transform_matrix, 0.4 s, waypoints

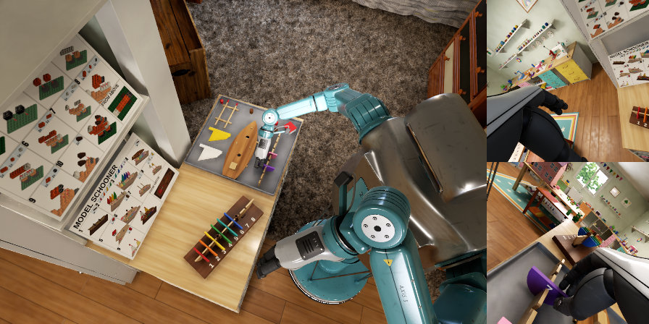R 286 -429 57, 9 12 -99, 65 75 15, 13, tips 15 33 125, 21 61 125, 4 61 125. L 448 71 670, 0 0 -100, -100 0 0, 96, tips 15 12 123, 21 -106 124, 4 -106 125. Base. Camera 568 146 1273, -15 -44 -88, -95 33 0
right matrix: -0.756 0.648 0.094 0.286 0.655 0.747 0.118 -0.429 0.006 0.151 -0.989 0.057; gripper: 0.013; thumb: 0.015 0.033 0.125; index: 0.021 0.061 0.125; middle: 0.004 0.061 0.125
left matrix: 0.001 -1.000 -0.003 0.448 -1.000 -0.001 -0.001 0.071 0.001 0.003 -1.000 0.670; gripper: 0.096; thumb: 0.015 0.012 0.123; index: 0.021 -0.106 0.124; middle: 0.004 -0.106 0.125
base: 0.000 0.000 0.000

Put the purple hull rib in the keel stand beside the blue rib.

right matrix: -0.756 0.648 0.095 0.286 0.655 0.747 0.116 -0.429 0.005 0.150 -0.989 0.055; gripper: 0.007; thumb: 0.015 0.039 0.125; index: 0.021 0.057 0.125; middle: 0.004 0.056 0.125
left matrix: 0.001 -1.000 -0.004 0.448 -1.000 -0.001 -0.001 0.071 0.001 0.004 -1.000 0.670
